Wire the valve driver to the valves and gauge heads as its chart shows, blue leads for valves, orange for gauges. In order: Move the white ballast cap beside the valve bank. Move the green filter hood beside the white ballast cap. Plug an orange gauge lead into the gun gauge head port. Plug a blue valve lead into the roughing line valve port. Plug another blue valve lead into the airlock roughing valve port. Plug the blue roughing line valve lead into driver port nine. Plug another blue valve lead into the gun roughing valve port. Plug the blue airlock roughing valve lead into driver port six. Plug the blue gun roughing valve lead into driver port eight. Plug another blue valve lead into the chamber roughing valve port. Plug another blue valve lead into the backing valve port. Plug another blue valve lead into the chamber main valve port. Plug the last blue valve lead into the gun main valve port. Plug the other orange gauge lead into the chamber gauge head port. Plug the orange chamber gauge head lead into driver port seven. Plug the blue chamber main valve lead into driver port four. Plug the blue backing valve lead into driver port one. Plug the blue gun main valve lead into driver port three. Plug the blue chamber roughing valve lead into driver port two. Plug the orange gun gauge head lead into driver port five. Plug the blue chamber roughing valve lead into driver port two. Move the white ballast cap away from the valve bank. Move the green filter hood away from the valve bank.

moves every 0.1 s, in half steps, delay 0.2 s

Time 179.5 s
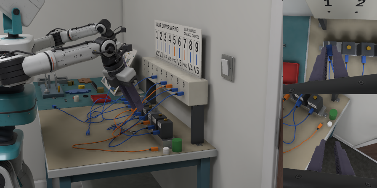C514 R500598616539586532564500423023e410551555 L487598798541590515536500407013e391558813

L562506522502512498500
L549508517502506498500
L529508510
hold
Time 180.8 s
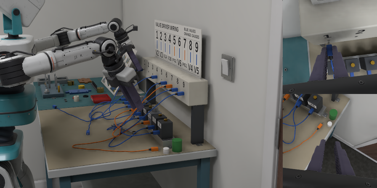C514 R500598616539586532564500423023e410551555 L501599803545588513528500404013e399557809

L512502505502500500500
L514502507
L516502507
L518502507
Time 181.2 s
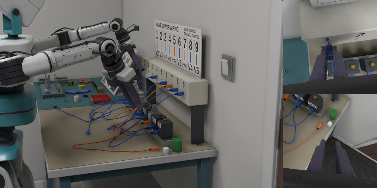C514 R499598616539586532564500423023e410551555 L502599803544589513528500404013e401557807

L521502509
L519502509
L514502507
hold
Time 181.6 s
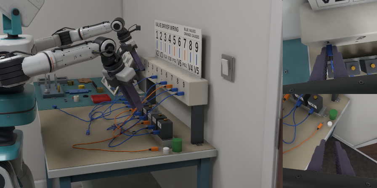C514 R499598616539586532564500423023e410551555 L504599804544589513528500404013e402557806

hold
L506502504
L500502502502500496512
L498502500
hold
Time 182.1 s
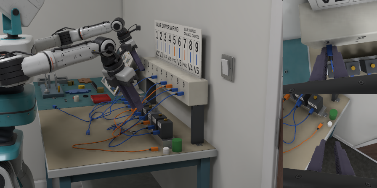C514 R500598616539586532564500423023e410551555 L504599804545588513528500404013e401557807

hold
hold
hold
L496498500
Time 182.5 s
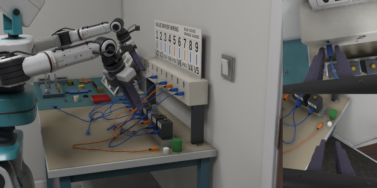C514 R500598616539586532564500423023e410551555 L503599804545588513528500404025e401558808

L480490495
L457482489500498500500
L429484489498490502500
L407494494498482502500
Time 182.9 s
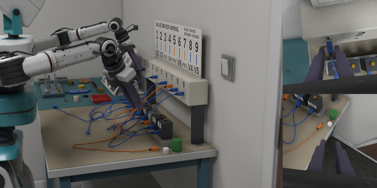C514 R500599616539586532564500423023e410551555 L498597803545588514528500404025e397557810

L402514504498474504500e434500530
L405530512498470506500
L407536514496466506500
L405538514496466506500
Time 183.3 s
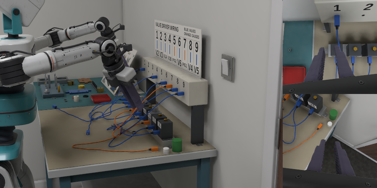C514 R500598616539586532564500423023e410551555 L478599804541589521545500411025e383558817

L405538514496466504500
L405538516496466504500
L405536514496466506500
L407536514494466506500
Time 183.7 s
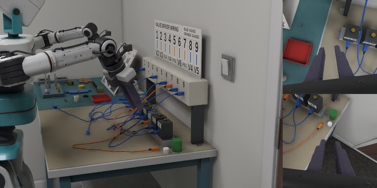C514 R500598616539586532564500423023e410551555 L454608808531591529569500428025e369561821

L409536514494466504500
L411536512496466504500
L420534509498466504500
L430530507498466502500
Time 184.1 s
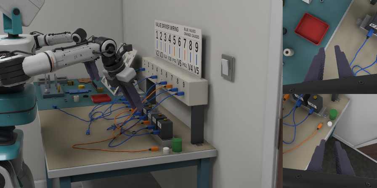C514 R500598616539586532564500423023e410551555 L434616811520592533586500448025e355563822

L442526504500466500500
L450522501502466500500
L454522499502466502500
L454522499502466500500
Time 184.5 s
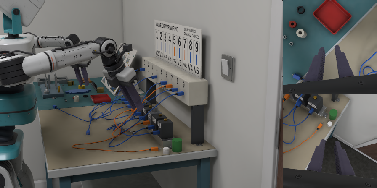C514 R500598616539586532564500423023e410551555 L423621811513592537595499470025e348563821

L454522501504466500500
L454522499504466502500
L454522499502466502500
L454522499502466500500
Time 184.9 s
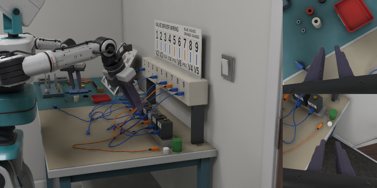C514 R500598616539586532564500423023e410551555 L412626812502591542600500496025e346563821

L452522499502466500500
L452522499502468502500
L454520497502468502500
L454522495502466502500
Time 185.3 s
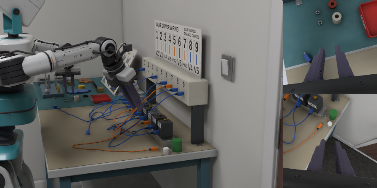C514 R500598616539586532564500423023e410551555 L402631812491590542598500522025e343563820

L453526489502466502500
L453526481502468502500
L456526475502470500500
L464524472500474500500
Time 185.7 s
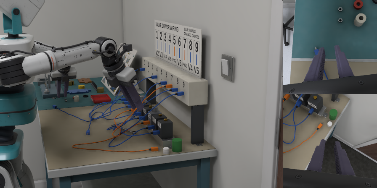C514 R500598616539586532564500423023e410551555 L390638809478589540587500549025e342563820

L477518480498484500500
L485510487500490500500
L493504492
hold
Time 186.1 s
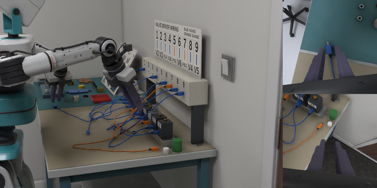C514 R500598616539586532564500423023e410551555 L385641805474589537581499559025e342563820

L500500500
hold
L500504502
L496520506498494500500
L495534508498490502500
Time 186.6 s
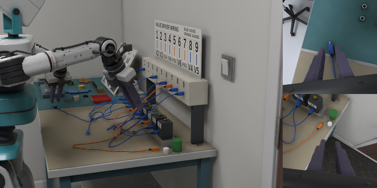C514 R500598616539586532564500423023e410551555 L385641805474589537581500559025e342563820

L497534508500492500500
L498528504
L498516500
L500506500500500500500
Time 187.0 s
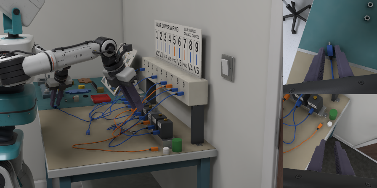C514 R500598616539586532564500423023e410551555 L384649806471589535577500563025e343564820

hold
L500500500
L500500500500500500475
hold
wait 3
